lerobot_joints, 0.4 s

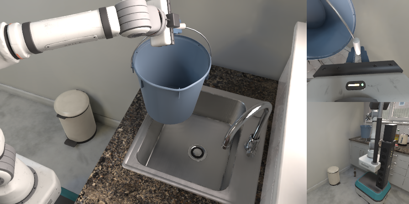R joints 53 9 77 41 55 7, 523 -410 1195, 81 -17 -57, 59 38 72, 16. Torso joints 300. Camera -119 -634 1673, 58 27 -77, 41 -91 -1
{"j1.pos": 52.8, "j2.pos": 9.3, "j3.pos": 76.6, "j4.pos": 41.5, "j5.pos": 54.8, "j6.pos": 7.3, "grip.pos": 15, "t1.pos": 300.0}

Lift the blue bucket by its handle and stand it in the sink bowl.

{"j1.pos": 58.5, "j2.pos": 18.0, "j3.pos": 70.8, "j4.pos": 45.1, "j5.pos": 53.5, "j6.pos": 3.2, "grip.pos": 0, "t1.pos": 300.1}
